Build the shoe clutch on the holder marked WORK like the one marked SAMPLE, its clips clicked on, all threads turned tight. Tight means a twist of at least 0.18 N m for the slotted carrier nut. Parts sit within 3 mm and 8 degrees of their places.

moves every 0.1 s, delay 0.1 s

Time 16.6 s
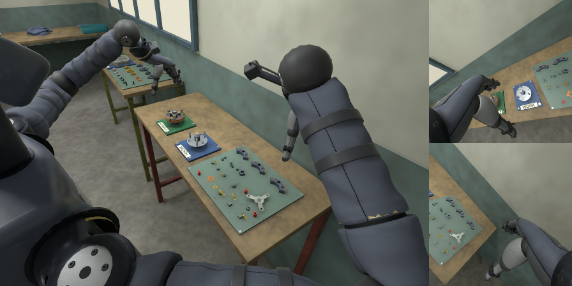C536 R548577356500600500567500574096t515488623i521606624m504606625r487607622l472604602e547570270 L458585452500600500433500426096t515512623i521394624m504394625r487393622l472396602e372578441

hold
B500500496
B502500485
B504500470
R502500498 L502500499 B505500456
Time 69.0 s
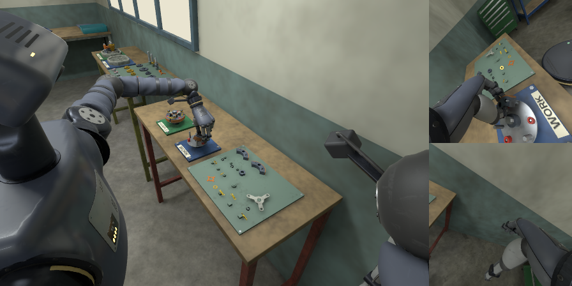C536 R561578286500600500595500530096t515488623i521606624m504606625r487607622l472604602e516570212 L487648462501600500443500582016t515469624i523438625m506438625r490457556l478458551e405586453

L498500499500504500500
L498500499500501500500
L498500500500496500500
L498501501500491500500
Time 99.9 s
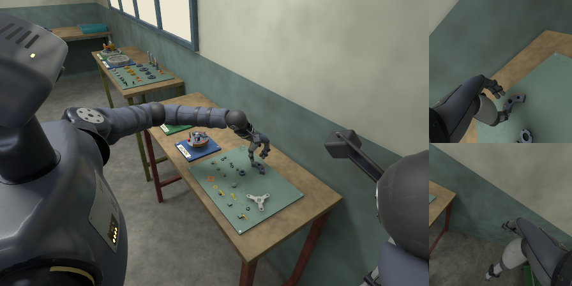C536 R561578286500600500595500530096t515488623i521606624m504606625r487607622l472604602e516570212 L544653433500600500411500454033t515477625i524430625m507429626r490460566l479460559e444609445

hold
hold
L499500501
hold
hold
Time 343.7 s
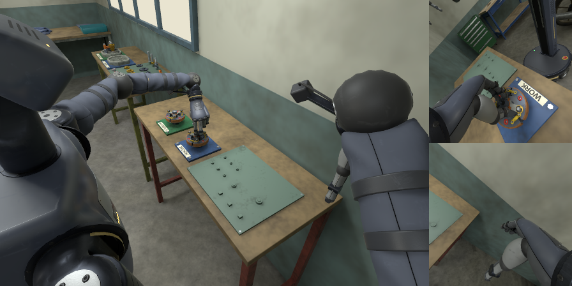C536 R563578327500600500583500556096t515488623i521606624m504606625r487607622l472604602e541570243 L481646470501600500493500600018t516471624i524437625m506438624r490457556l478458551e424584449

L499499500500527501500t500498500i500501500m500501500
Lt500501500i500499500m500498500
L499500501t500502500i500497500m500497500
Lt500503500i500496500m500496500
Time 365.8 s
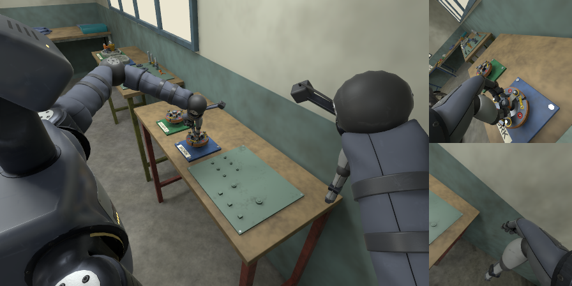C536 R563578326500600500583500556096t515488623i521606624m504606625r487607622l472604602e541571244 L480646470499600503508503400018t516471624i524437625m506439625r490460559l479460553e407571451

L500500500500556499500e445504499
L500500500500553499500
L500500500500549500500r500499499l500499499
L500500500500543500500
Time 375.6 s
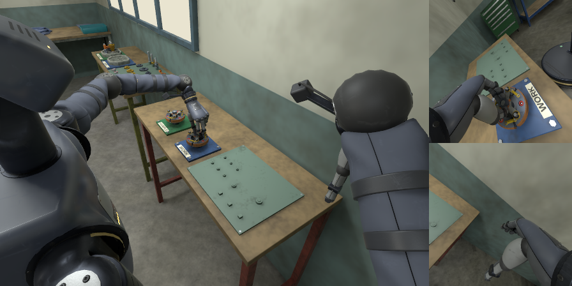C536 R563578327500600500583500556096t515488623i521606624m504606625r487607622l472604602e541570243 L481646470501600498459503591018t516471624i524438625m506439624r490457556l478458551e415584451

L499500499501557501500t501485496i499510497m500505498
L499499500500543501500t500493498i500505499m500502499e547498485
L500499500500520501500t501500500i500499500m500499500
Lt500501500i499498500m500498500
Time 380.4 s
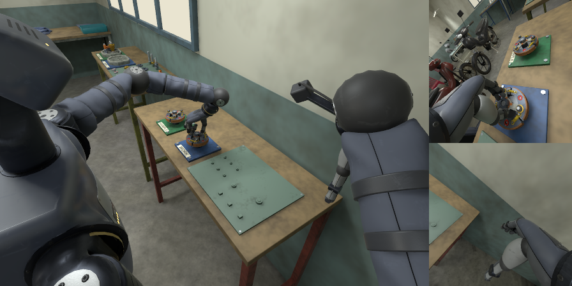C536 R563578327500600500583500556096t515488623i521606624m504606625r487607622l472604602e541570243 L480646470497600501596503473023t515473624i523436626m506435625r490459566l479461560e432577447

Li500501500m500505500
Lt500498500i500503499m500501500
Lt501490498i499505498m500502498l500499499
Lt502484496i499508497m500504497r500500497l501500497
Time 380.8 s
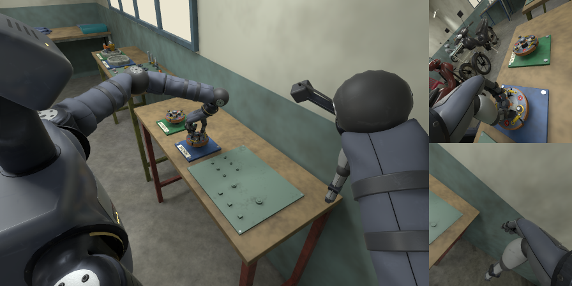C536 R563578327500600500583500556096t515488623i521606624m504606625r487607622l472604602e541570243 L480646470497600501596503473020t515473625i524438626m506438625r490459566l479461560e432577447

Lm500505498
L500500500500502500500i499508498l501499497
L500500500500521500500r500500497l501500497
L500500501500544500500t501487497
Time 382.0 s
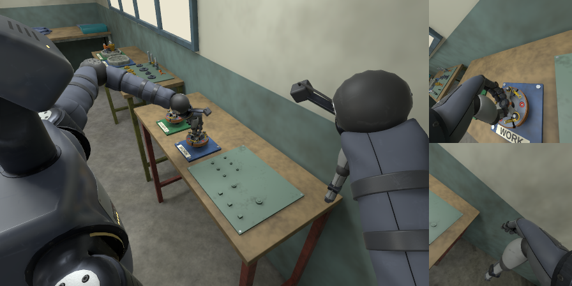C536 R563578327500600500583500556096t515488623i521606624m504606625r487607622l472604602e541570243 L480646470500600503460502408018t515471624i524437626m505439625r490459557l479460552e396571451

L500500499500543500500r500499499l500499499
L500500499500536500500t501483495m500508497r499499499e482500496
L500500499499531500500
L500500499499529500500
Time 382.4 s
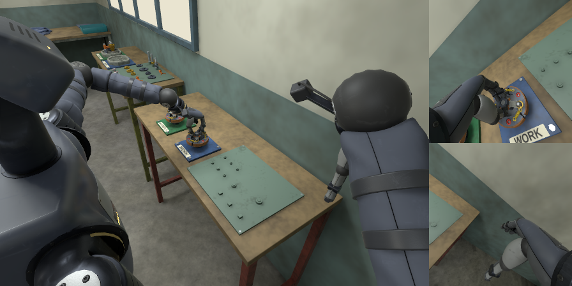C536 R563578327500600500583500556096t515488623i521606624m504606625r487607622l472604602e541571244 L480646471502600502412503453017t514470624i525438626m506438625r490458556l478458551e382573449

L499500500499528500500e497505500
L499500500499528500500e499511501
L499500500499528500500e503515502
L499500500499528501500t504483495r500499500
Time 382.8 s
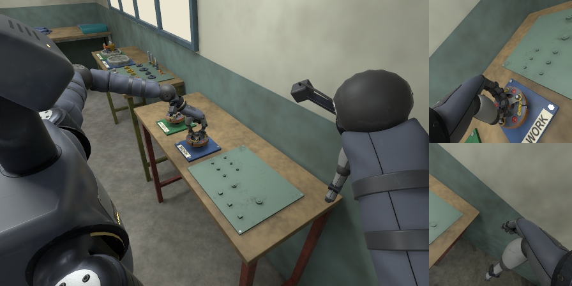C536 R563578327500600500583500556096t515488623i521606624m504606625r487607622l472604602e541570243 L480646471503600501400503495017t514470624i525438626m506438625r490458556l478458551e382577449

L500500500499531501500
L500500499499537501500
L499500499498541500500
L499500499498546500500
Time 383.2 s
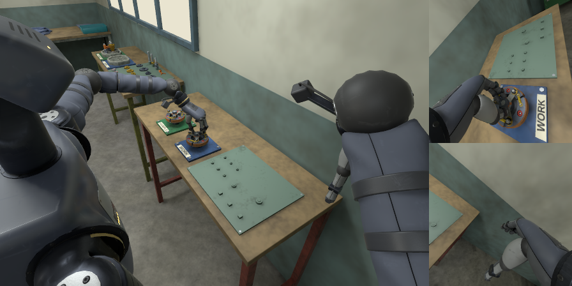C536 R563578327500600500583500556096t515488623i521606624m504606625r487607622l472604602e541571243 L481646471502600500411502546017t515470624i525438626m506438625r490457556l478458551e391581451

L499500499499552501500
L499501499499556501500
L500501499499558501500t502485495m500507497e569507492
L500500499500558501500t502484495m500508497
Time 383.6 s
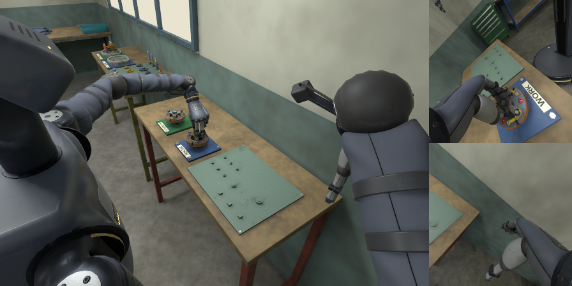C536 R563578327500600500583500556096t515488623i521606624m504606625r487607622l472604602e541570243 L481647470501600498473503596017t515471624i525438626m506439625r490457556l478458551e416585451

L499500499500555501500t502485496i497511497m500507498
L499500499500537501500t501494499i499504499m500503499
L499500500500515501500t501500500i500499500m500499500
Lt500501500i501497500m500497500
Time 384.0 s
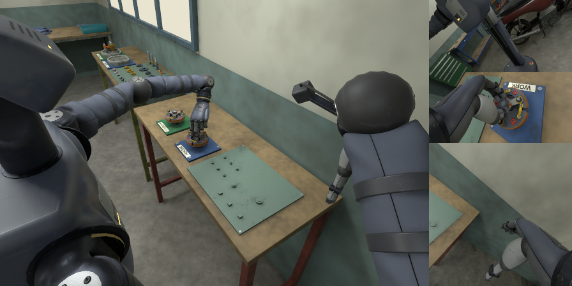C536 R563578326500600500583500556096t515488623i521606624m504606625r487607622l472604602e541570243 L481646470499600498527503596019t515472624i524437626m506438625r490457556l478458551e433586446

L499500500t500502500i500496500m500496500
L500500500500500500500t500503500i500496500m500496500
Lt500504500i500494500m500495500r500502503l500501503
Lt500502500i500496500r500503504
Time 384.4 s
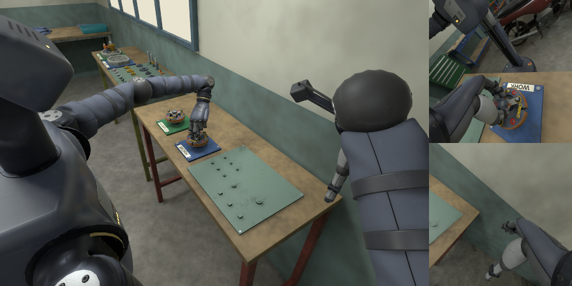C536 R563578327500600500583500556096t515488623i521606624m504606625r487607622l472604602e541570243 L480647470499600498528503596027t515475624i525433626m506433625r490457557l478459551e433586446

Lr500502507l501502506
Li499500500
Lr500500504l500500503
Lr500500502l500500502
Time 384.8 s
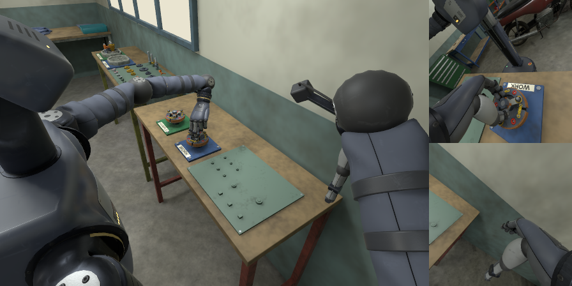C536 R563578327500600500583500556096t515488623i521606624m504606625r487607622l472604602e541570243 L481647470499600498528503596030t515476624i524430626m506431625r490460564l478460557e433586446

Lr500500502l500500502
Lr500500502
hold
L500500500500499500500l501500501
L500498500500492500500e492495502
L500496500500482500500
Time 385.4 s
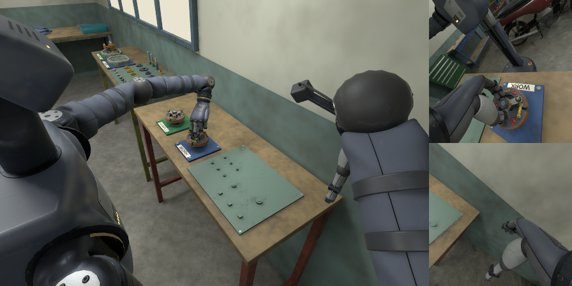C536 R563578327500600500583500556096t515488623i521606624m504606625r487607622l472604602e541570243 L481647470499600497526503597030t515476624i524431626m506431625r490460566l479461559e432585447

L499497500500466500500
L498499501500451499500e443497515
L498499501500443499500
L498499500500441499500
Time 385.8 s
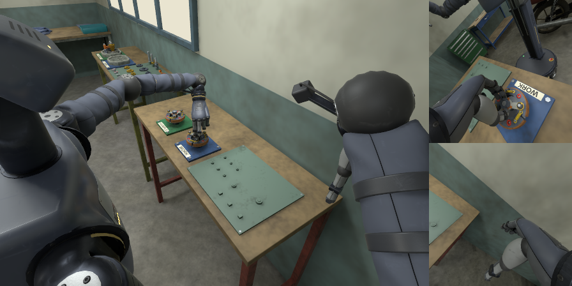C536 R563578326500600500583501556096t515488623i521606624m504606625r487607622l472604602e541570243 L481646470500600498479502598030t515476624i524431626m506431625r490460566l479461560e419584450

L499500500500443499500e435493501
L500499500500445499500
Re500500501 L500499499500452499500e457489495
L500500499500460499500
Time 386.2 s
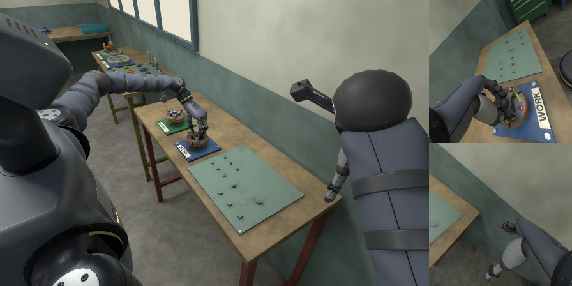C536 R563578326500600500583500556096t515488623i521606624m504606625r487607622l472604602e541570243 L480646471501600499409502540030t515476624i524431626m506431625r490460566l479461560e388580451

L500500500500465499500
L500500500500467500500
L500500499500469500500
L500499498500469500500
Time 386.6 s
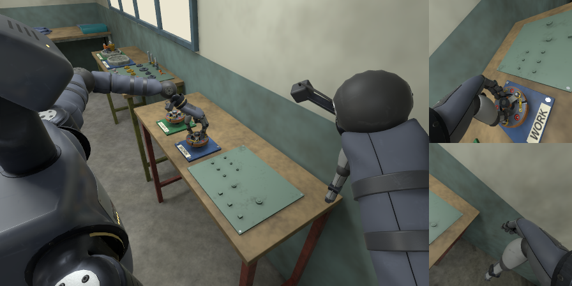C536 R563578327500600500583500556096t515488623i521606624m504606625r487607622l472604602e541570243 L480646471502600500401502489030t515476624i524431626m506431625r490460566l479461560e381578449

L500499499500469500500
L500500500500468500500
L500500501500465500500
L501499501501461499500
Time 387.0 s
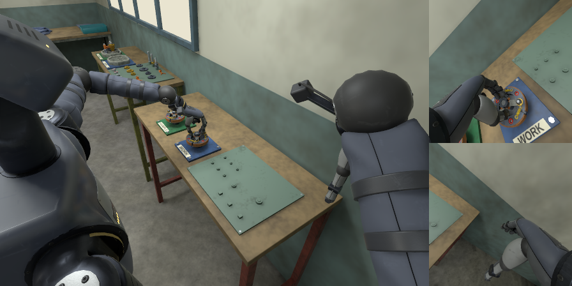C536 R563578326500600500583500556096t515488623i521606624m504606625r487607622l472604602e541570243 L480646470501600501416501445030t515476624i524431626m506431625r490460566l479461560e381578449

L501499500501458500500
L501500500500451500500
L501501500500444500500e549498506
L501501500500441501500
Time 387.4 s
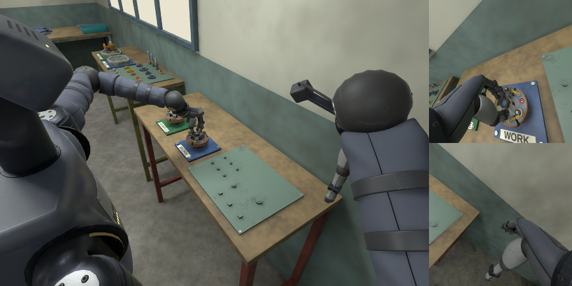C536 R563578326500600500583500556096t515488623i521606624m504606625r487607622l472604602e541570243 L480645470501600502470502405030t515476624i524431626m506431625r490460566l479461560e396578452

L501500500500441501500e559501499
L500500499500441501500
L500500499500440501500e551507492
Re500500500 L500501499499441501500e548502490
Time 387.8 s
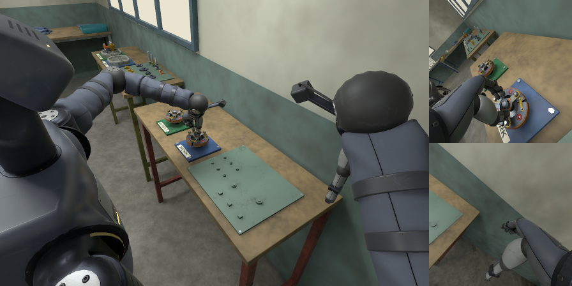C536 R563578326500600500583500556096t515488623i521606624m504606625r487607622l472604602e541570243 L480645471500600503545503411030t515476624i524431626m506431625r490460566l479461560e414579451

L500501499499448501500e540493488
L500502499500467500500e525491492
L500502500500485500500t500495500i500507500m500505500
hold
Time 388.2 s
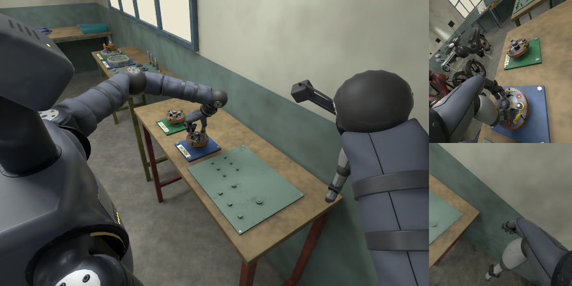C536 R563578327500600500583500556096t515488623i521606624m504606625r487607622l472604602e541570243 L480646470498600501594503465030t515476624i524431626m506431625r490460566l479461560e431577447

Lt500495500i500507499
Lt501500500i500507499m500505500
Li500502500m501505500
Li500501500m501505500
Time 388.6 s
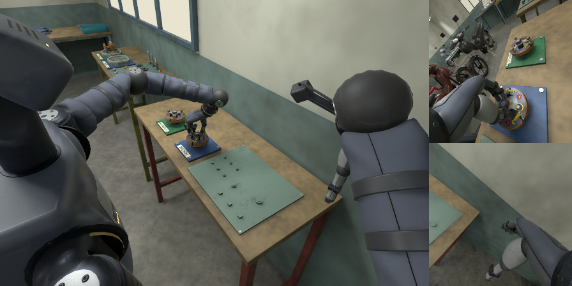C536 R563578327500600500583500556096t515488623i521606624m504606625r487607622l472604602e541570243 L480646470497600501594503467021t515474625i524438626m506438626r490460566l479461560e431577447

Lt500496499i499503499m500500499
Lt500489497i499506498m499503498r500500499l500500499
Lt501484496i499508497m499505497r500500497l500500497
hold
L500500500500507500500i499508498m500506498r500500497
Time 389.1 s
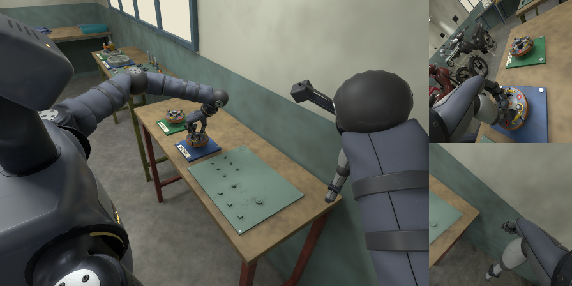C536 R563578327500600500583500556096t515488623i521606624m504606625r487607622l472604602e541570243 L480646470497600501594503466019t515472624i524438625m506438625r490460564l479461557e431578447

L500500500500528500500i498509498r500500497l501499498
L499500500500547500500l501499498e472487508
L499500500500555500500t501486496i498510497m500507497r500500497l501499498
L499500500500556500500t501483495m500508497r500500497l500500498e457490508
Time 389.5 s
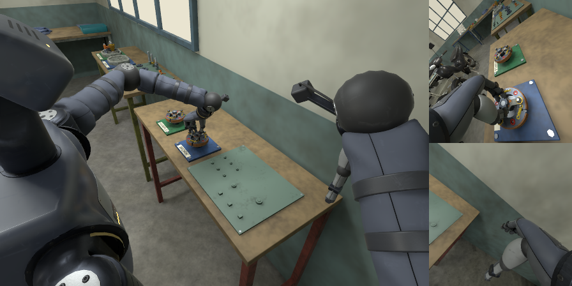C536 R563578326500600500583500556096t515488623i521606624m504606625r487607622l472604602e541570243 L480646470498600502559503419018t516472624i524438626m506439625r490460561l479460555e420573450

L499500500500556500500t501482495i498511496l500500498
L499500500500556500500r500499497l500500498e447498504
L499500500499556500500l500499498
L499500500499554500500
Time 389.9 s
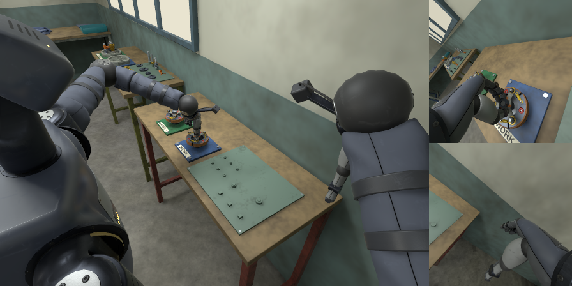C536 R563578327500600500583500556096t515488623i521606624m504606625r487607622l472604602e541570243 L480646470500600502478502402018t516471624i524438626m506439625r490459558l479459552e398572452

L499501500500550499500e456504495
L499501500500546499500m500508496r500499499l500499499
L499500500499540500500
L499501500499533500500
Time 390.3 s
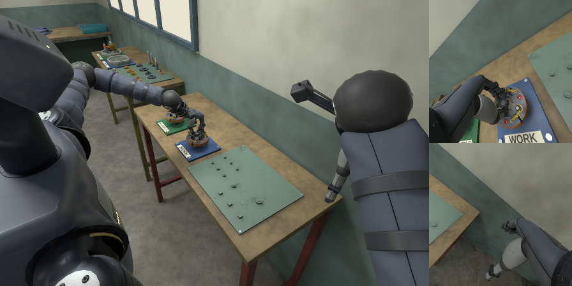C536 R563578327500600500583500556096t515488623i521606624m504606625r487607622l472604602e541570243 L480646470501600502420502439018t516471624i525438626m506438625r490458556l478458551e383574450

L499501500499529500500
L499500500499528500500
L499501501499528500500
L499501501499528500500e502513502
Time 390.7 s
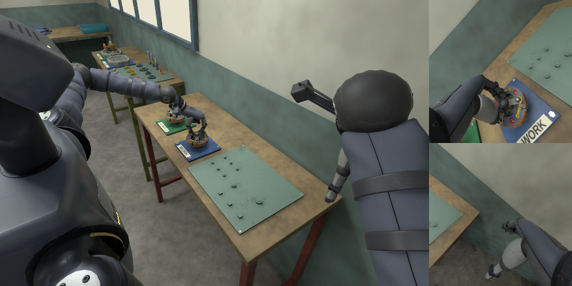C536 R563578327500600500583500556096t515488623i521606624m504606625r487607622l472604602e541570243 L480647470502600501402502479018t515471624i525438626m506438625r490458556l478458551e381575449

L499500501499528500500
Re500500500 L499500501500529500500e509514502
L499500500500534500500
L499500500499539500500
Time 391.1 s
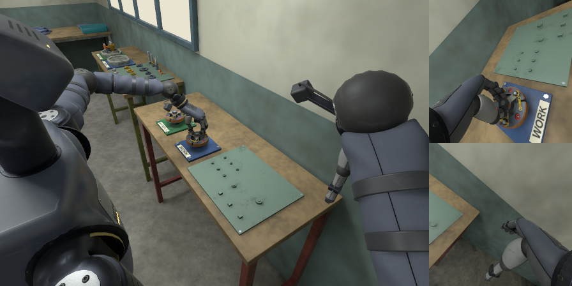C536 R563578326500600500583500556096t515488623i521606624m504606625r487607622l472604602e540570243 L480647470502600500403502525018t515470624i525438626m506438625r490458556l478458551e386581450

L500501500499543500500
L500501500500549500500
L500500500500552500500e556504501
L500500500500547500500
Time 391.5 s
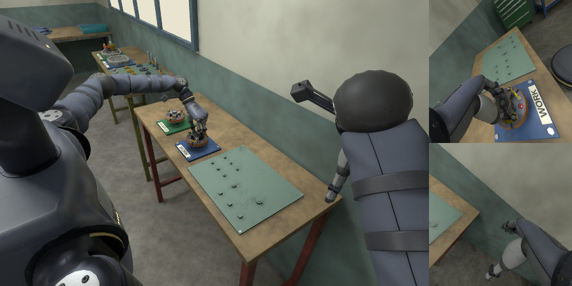C536 R563578327500600500583500556096t515488623i521606624m504606625r487607622l472604602e541570243 L481647470502600498442503582018t515471624i524438626m506438625r490458556l478458551e405584452

L500500499500541500500
L500500499500538501500
L500500499500537501500
L500500499501537501500t498483495i498512496m500508497r499499499
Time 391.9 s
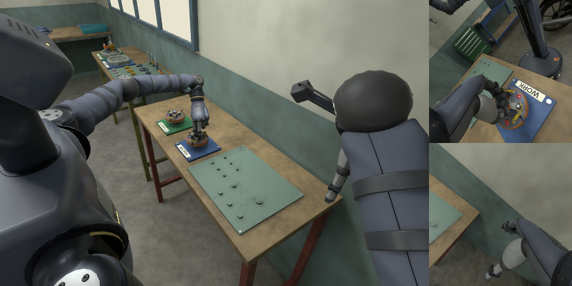C536 R563578327500600500583500556096t515488623i521606624m504606625r487607622l472604602e540570243 L481647470500600497497503600018t517471624i524438626m506439625r490458556l478458551e425586449

L499500500501533500500t498489497i498508498m500505498r500499500
L499500500500519500500t499497500i500502500m500501500r501500500
Lt499501500i500499500m500498500r500501500
Lt499502499i500498499m500496500
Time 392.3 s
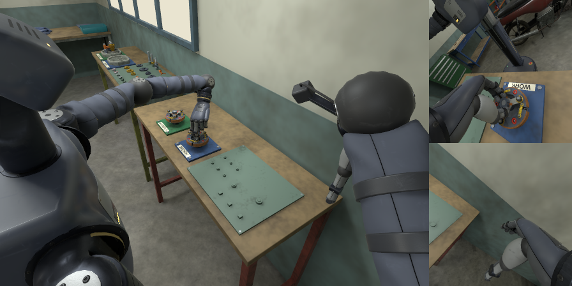C536 R563578326500600500583500556096t515488623i521606624m504606625r487607622l472604602e540570243 L481647470500600497528503596020t517473625i525437626m506439625r491458556l478458551e433586446

Lt500503499i500497499m500495500
Lt500504500i500493500m500494500r500500501l500501501
Lt499503500i500495500m500495500r500502503l500502504
Lt499501500r500501506l500501503
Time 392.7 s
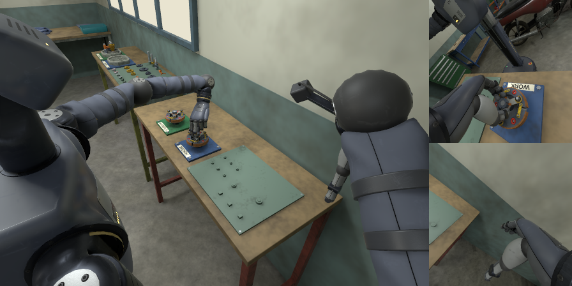C536 R563578327500600500583500556096t515488623i521606624m504606625r487607622l472604602e540570243 L481647470499600497528503596030t517476624i525431626m506432625r490459557l478459552e433586446

Lt499500500r500501504l501502505
Lt499499500i499500500m500499501l500500503
Lr500499504l500500503
Ll500500502
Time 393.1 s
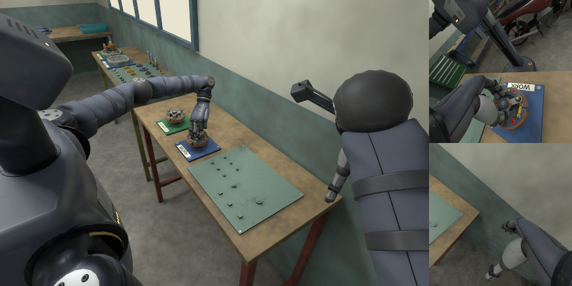C536 R563578327500600500583500556096t515488623i521606624m504606625r487607622l472604602e540570243 L481647470499600497528503596030t516476624i524431625m506430625r490460562l478460557e433586446

hold
L500499500500497500500r500500502
L500497500500488500500l501500501e491495505
L499496500500477500500r500501501
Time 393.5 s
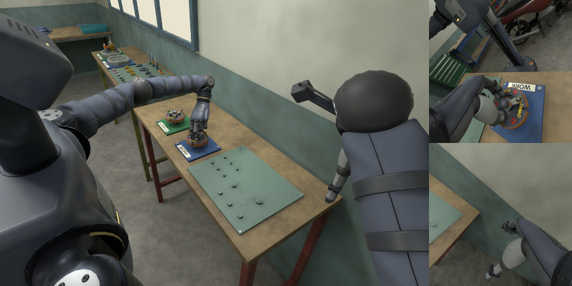C536 R563578326500600500583500556096t515488623i521606624m504606625r487607622l472604602e540570243 L481646470500600497520503598030t515476624i523431625m506430626r490459565l478460558e432586447

L498497501498463500500
L498499502497452499500l500501501
L498500502498448499500e438497511
L498499500499448499500
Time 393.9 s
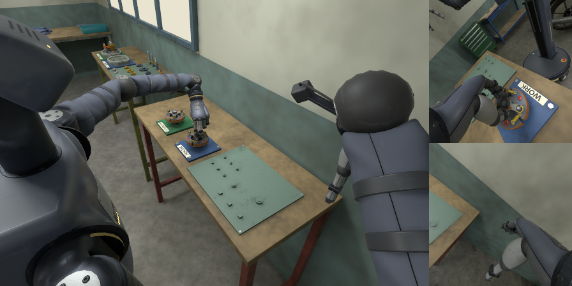C536 R563578327500600500583500556096t515488623i521606624m504606625r487607622l472604602e541570243 L480646471502600495457505590030t515476624i523431625m506430626r490460566l479461559e411585452

L499499499499447499500
L499499499500449499500
L499499499500454499500e454490495
L500500500501459499500
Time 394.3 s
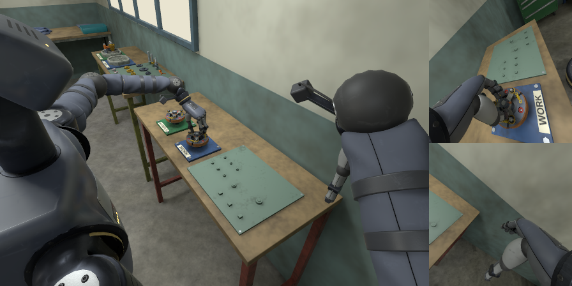C536 R563578326500600500583500556096t515488623i521606624m504606625r487607622l472604602e541570243 L480645471505600498407505536030t515476624i523431625m506430626r490460566l479461560e387582451

L500500500501463499500
L500500499500467499500
Re500501500 L500499499499470500500e490492497
L500500499499471500500
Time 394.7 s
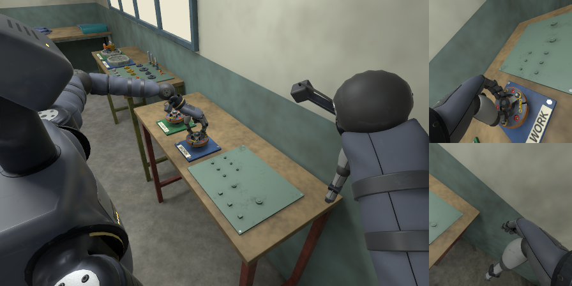C536 R563578326500600500583500556096t515488623i521606624m504606625r487607622l472604602e540570243 L480646471505600501401505487030t515476624i523431625m506430626r490460566l479461560e379579449

L501500499500470500500
Re500499500 L500500499500469500500e500507500
Re500499500 L501499500501469500500e503512501
L500500501501464500500
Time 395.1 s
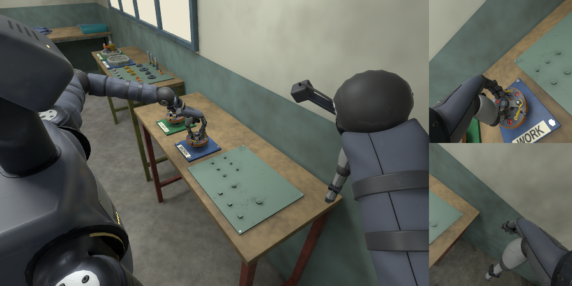C536 R563578326500600500583500556096t515488623i521606624m504606625r487607622l472604602e541570243 L480646470504600503417505445030t515476624i523431625m506430626r490460566l479461560e379581449

L501500501500457500500
L501499500500451500500
L501500500501448500500
L501501500501456500500
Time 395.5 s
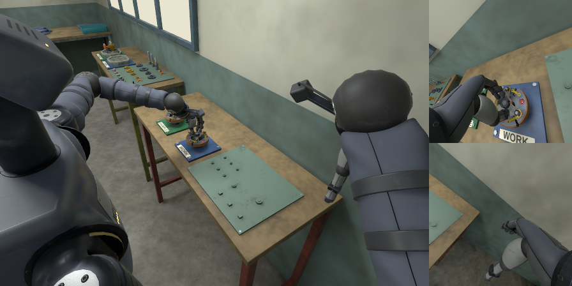C536 R563578326500600500583500556096t515488623i521606624m504606625r487607622l472604602e541570243 L480645470502600506472506404030t515476624i523431625m506430626r490460566l479461560e392583451

L501504500500474501500
L500505500500489501500
hold
L499501499500499500500t500495500i500505500m500506500
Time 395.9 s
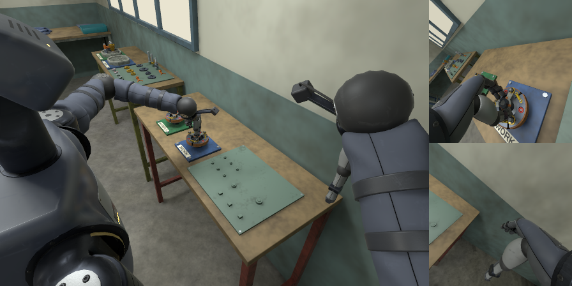C536 R563578327500600500583500556096t515488623i521606624m504606625r487607622l472604602e541570243 L480647470500600506497506400030t515476624i523431625m506430626r490460566l479461560e400585452

Lt500496500
Lt500496500i500505500m500506500
Lt500496500i500503500m500506500
Lt500496500i500501500m500503500
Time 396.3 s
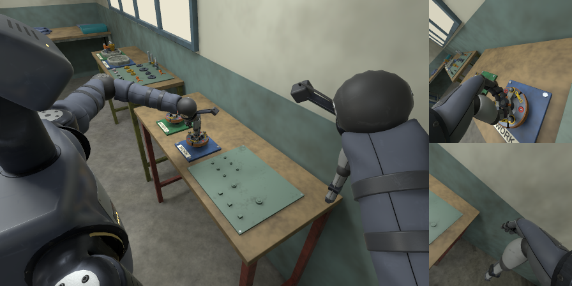C536 R563578327500600500583500556096t515488623i521606624m504606625r487607622l472604602e541570243 L480647470500600506497506400021t515472625i524435626m506437626r490460566l479461560e400585452

Lt500496499i500504499m500503498
Lt501482494i499511497m500509495r500500498l500499498
Lt503470488i498517494m499515492r500500497l501500497
L500500500500501500500t503470487i497517494m499516493l501499497
L500500501500504500500t504470488i497517494r500500497l501499497
L500500501500505500500r500500497
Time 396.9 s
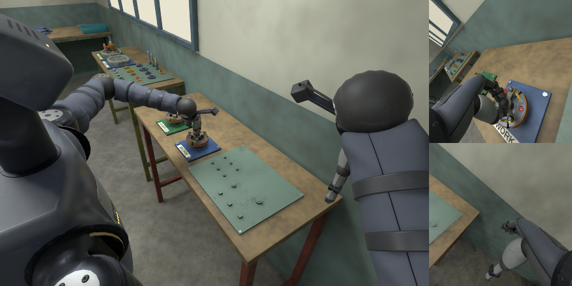C536 R563578326500600500583500556096t515488623i521606624m504606625r487607622l472604602e541570243 L480647470500600506494506400017t515469624i524437625m505439625r490460563l479460556e399585452

L500500500500505500500t504468487i497518494m501515493l500500498
L500500500500506500500t504468486r500500497l500500498
L501500500500505500500
L501500500500504500500t503465484i497519492m499517492r500499497l500499498
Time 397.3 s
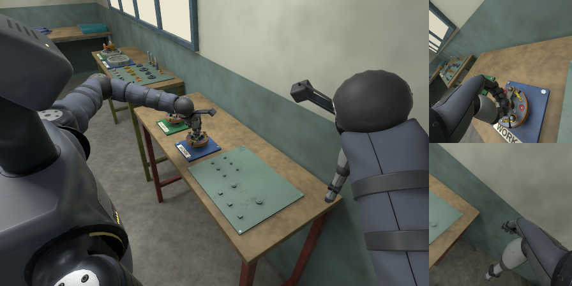C536 R563578327500600500583500556096t515488623i521606624m504606625r487607622l472604602e541570243 L480647470501600506487506401017t516470624i524437626m507439625r490460560l479460554e397585452

L501500500500504500500l500499498
L502500500500504500500
L501500500500504500500m499516492r499499498l500499498
L501500500500504500500
